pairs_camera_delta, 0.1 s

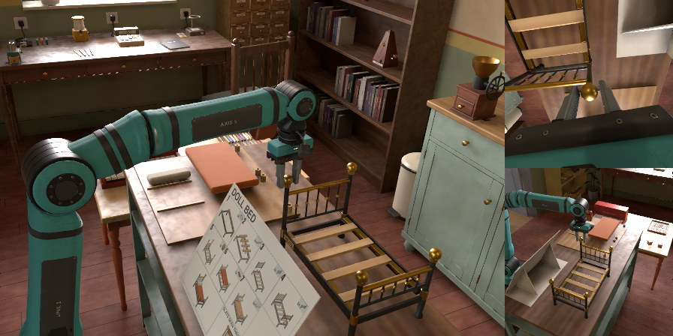R 93 33 1266, -3 87 50, -86 23 -45, 36. Base. Camera 889, 3 -87 -49

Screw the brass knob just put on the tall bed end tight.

position x=-1 y=+0 z=+0 rotation rx=+0.4 ry=-21.1 rz=-11.5 | base forward=+0 left=+0 turn_left=+0.0
